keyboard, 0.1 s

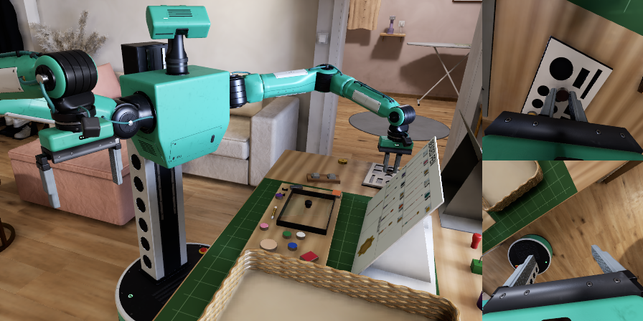R -279 320 599, 0 100 0, -67 0 -74, 110. L 562 574 1246, -2 100 0, -98 -2 21, 25. Base. Camera 624, 0 40 92, 100 -1 0

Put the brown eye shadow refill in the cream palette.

L> d17 f2 w11 x5
